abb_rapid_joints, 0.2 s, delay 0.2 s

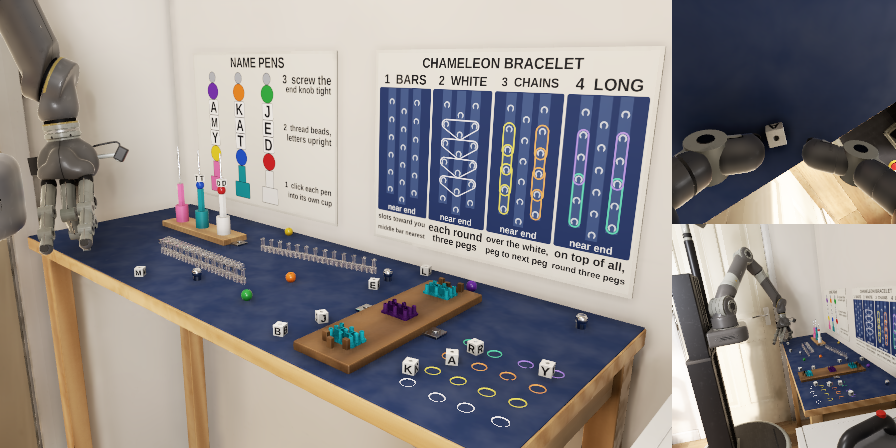R joints -56 39 -17 114 -163 -37 -2, 434 282 28, 2 -13 -99, -69 -72 8, 24, tips 0 -25 158, 30 123 158, 0 23 160, -30 124 157. Torso joints 762. Base. Camera -156 -706 336, 78 57 -26, 59 -81 0
MoveAbsJ [-55.5,38.9,-17.2,114.4,-162.7,-37.4,-1.6], vmax, fine, tool0;
g_MoveTo 24.4;
Set_thumb [0.0,-25.2,158.0];
Set_index [30.3,123.1,158.5];
Set_middle [0.0,22.5,160.1];
Set_ring [-30.3,124.4,157.2];
Set_torso [761.5];
Set_base [0.0,0.0,0.0];

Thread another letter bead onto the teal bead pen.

MoveAbsJ [-46.6,38.1,-10.3,115.0,-161.4,-35.6,-22.9], vmax, fine, tool0;
Set_thumb [0.0,-25.7,157.7];
Set_index [30.3,124.9,157.0];
Set_middle [0.0,22.6,160.0];
Set_ring [-30.3,124.2,157.5];
Set_torso [762.4];
Set_base [-0.1,0.0,0.0];
